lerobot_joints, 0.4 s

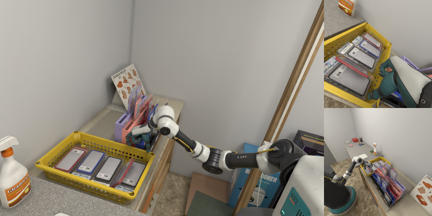R joints 32 38 101 28 -93 19, 534 -444 1003, 0 0 -100, 97 -26 0, 56, tips 14 -4 125, 21 42 65, 4 93 126, -10 38 59, -21 38 54. Torso joints 341. Base. Camera 501 391 1650, -6 -89 -45, -99 -1 13
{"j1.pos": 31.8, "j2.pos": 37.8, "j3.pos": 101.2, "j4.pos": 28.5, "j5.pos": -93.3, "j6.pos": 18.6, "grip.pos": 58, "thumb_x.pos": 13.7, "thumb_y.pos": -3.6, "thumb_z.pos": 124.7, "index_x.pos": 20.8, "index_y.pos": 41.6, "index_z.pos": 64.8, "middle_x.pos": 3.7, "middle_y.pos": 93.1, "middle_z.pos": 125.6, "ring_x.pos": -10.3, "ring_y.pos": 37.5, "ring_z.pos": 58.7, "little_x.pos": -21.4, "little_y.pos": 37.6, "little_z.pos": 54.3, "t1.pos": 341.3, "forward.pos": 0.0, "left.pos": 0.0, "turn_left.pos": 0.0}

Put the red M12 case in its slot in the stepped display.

{"j1.pos": 31.8, "j2.pos": 37.8, "j3.pos": 101.2, "j4.pos": 28.5, "j5.pos": -93.3, "j6.pos": 18.6, "grip.pos": 32, "thumb_x.pos": 14.1, "thumb_y.pos": 18.1, "thumb_z.pos": 124.7, "index_x.pos": 22.2, "index_y.pos": 42.8, "index_z.pos": 72.4, "middle_x.pos": 3.7, "middle_y.pos": 82.5, "middle_z.pos": 126.7, "ring_x.pos": -10.2, "ring_y.pos": 37.8, "ring_z.pos": 59.1, "little_x.pos": -20.6, "little_y.pos": 37.4, "little_z.pos": 54.4, "t1.pos": 341.3, "forward.pos": 0.0, "left.pos": 0.0, "turn_left.pos": 0.0}
